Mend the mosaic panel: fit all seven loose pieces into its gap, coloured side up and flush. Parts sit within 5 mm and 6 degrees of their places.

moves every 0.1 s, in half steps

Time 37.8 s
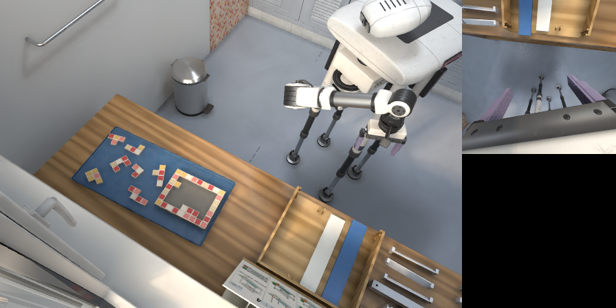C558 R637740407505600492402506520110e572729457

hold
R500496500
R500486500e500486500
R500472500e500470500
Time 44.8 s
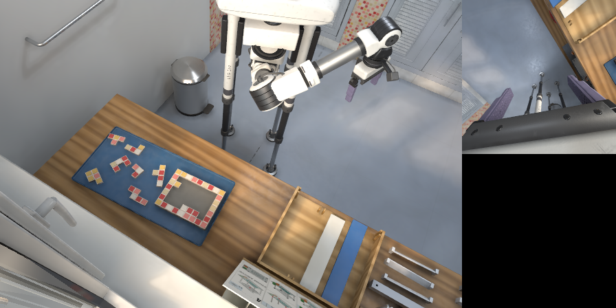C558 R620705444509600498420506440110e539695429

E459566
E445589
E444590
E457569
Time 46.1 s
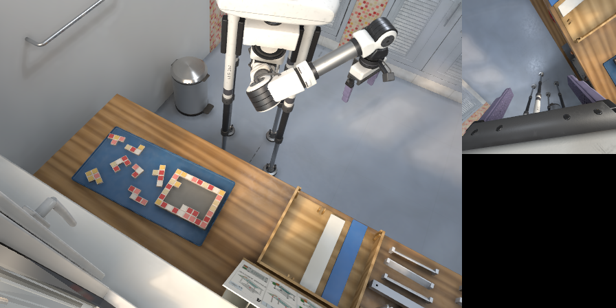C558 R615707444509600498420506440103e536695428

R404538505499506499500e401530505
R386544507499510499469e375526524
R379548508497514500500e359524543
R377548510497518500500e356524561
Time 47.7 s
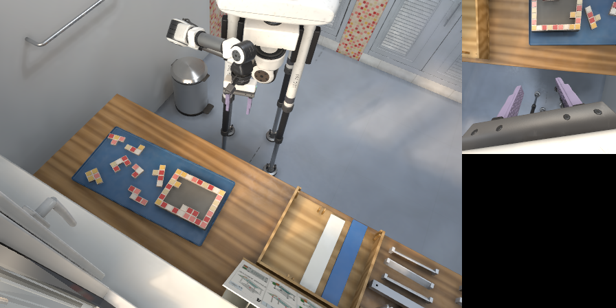C558 R516746450497596472403504525065e462722526

R376548508490546504500e528552615
R376548505492546506500e523558589
R374548507490546507500e523566563
R374546507492546509500e509590537
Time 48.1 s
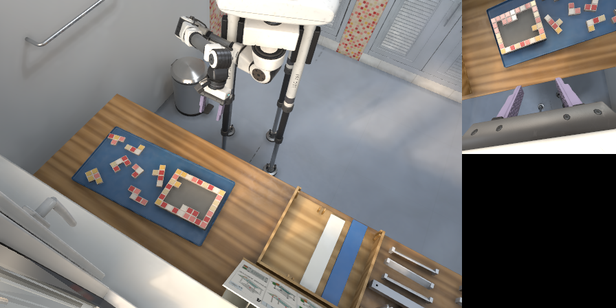C558 R490757452484594469416503555065e467734546

R374548507492548509500
R376548505492548509500e506608500
R374548507493548510500e504612487
R497500500501500501500
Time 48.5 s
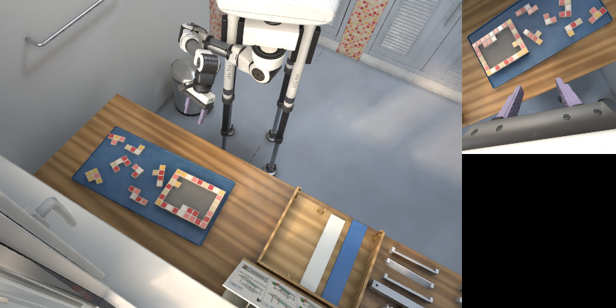C558 R477762452476592470427503568065e469745550

hold
R497502500
hold
hold
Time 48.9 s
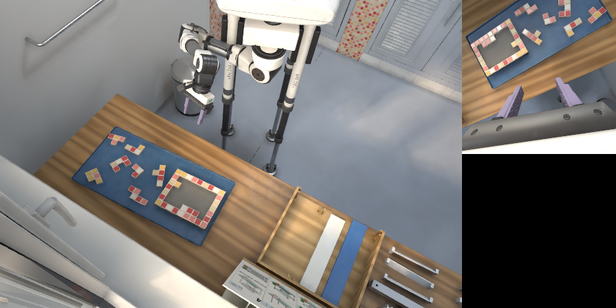C558 R476762453476592470427503568065e469745550

hold
Re494522486
R500498500e490542476
Re488552469
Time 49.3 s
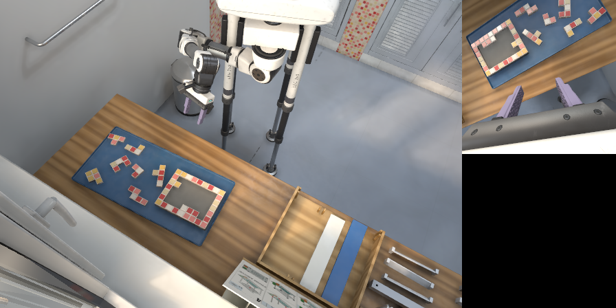C558 R476762453476592470427503568065e467749547

hold
hold
R500500500
hold
hold
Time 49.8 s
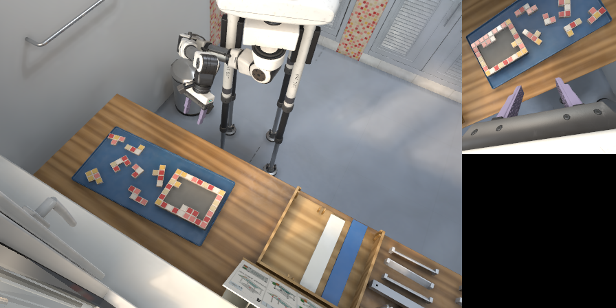C558 R476762453476592471427503568065e467753545

hold
B500500497
B500500488
B500500475
B500500460
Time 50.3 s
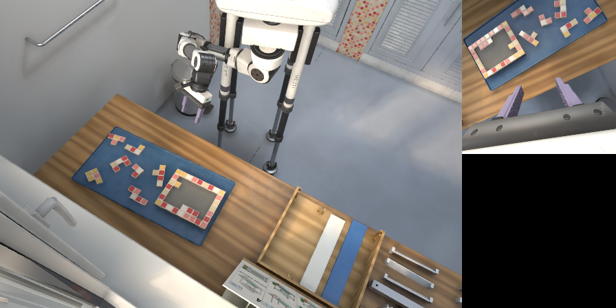C558 R473762455475592471429502570065e466753548

B500500448
B500500438
B500500431
B500500427
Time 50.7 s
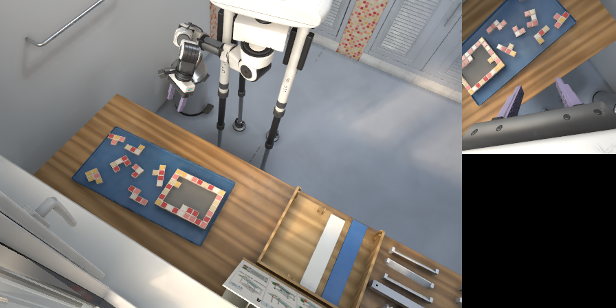C558 R455762471470592476442503582065e464753563

B500500426
B500500429
B500500434
B500500443
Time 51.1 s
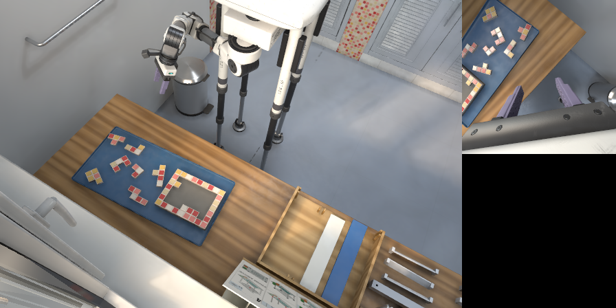C558 R438762493466592483460503592065e466753582

B500500454
B500500467
B500500481
hold
